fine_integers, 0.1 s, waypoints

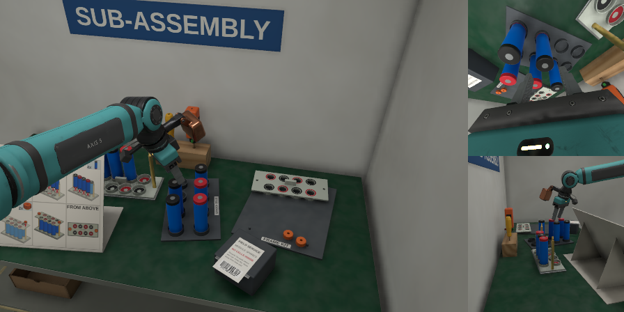R 633 -80 965, 27 -18 -95, 58 82 0, 53. Camera -72 -461 1587, 78 23 -58, 30 -95 2
63288,-7961,96466,8556,26881,-1371,5332

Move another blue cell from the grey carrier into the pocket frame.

63285,-7949,91958,8560,26891,-1373,5332
